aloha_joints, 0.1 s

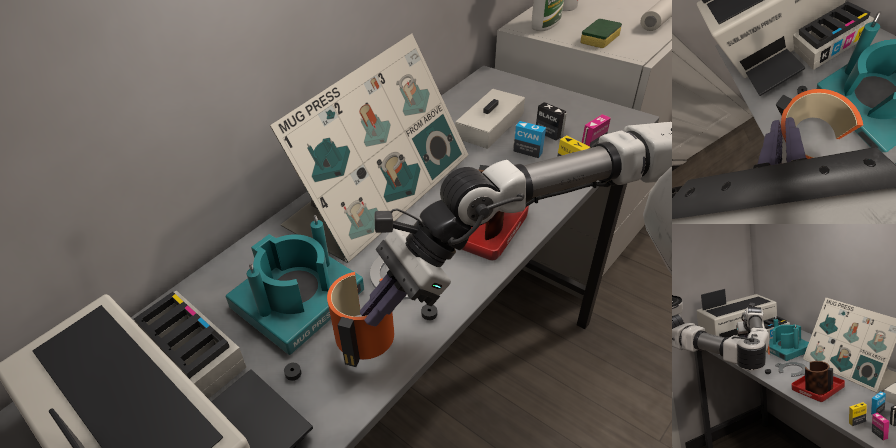R joints 50 86 -93 133 -86 45 -12, 571 262 138, -2 72 -69, 100 3 -1, 7. Torso joints 619. Base. Camera 43 439 816, 72 -20 -66, -36 -93 -12
[0.868, 1.510, -1.626, 2.319, -1.498, 0.781, -0.209, 0.07, 0.619, 0.000, 0.000, 0.000]

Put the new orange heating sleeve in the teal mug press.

[0.840, 1.572, -1.473, 2.288, -1.363, 0.845, -0.198, 0.00, 0.619, 0.000, 0.000, 0.000]
